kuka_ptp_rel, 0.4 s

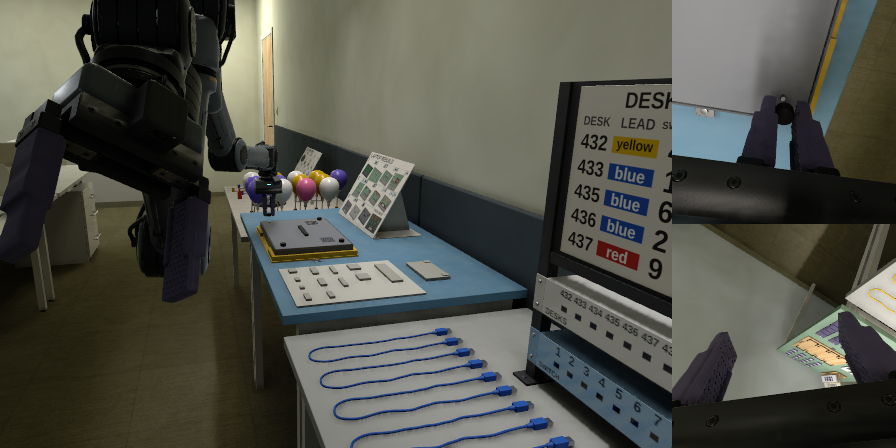R joints -6 6 94 134 4 -98 -44, -14 -706 389, -10 -67 -74, 75 43 -49, 94. L joints 13 24 60 61 9 -88 19, 279 735 79, 0 1 -100, -100 -1 0, 17. Torso joints 624. Base. Camera 43 -1026 490, 26 93 -25, 96 -27 1

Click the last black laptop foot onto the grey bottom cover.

L: PTP_REL {A1 0.18, A2 0.00, A3 -0.01, A4 -1.14, A5 -0.03, A6 1.11, A7 0.05}
L: GRIP(7.1)
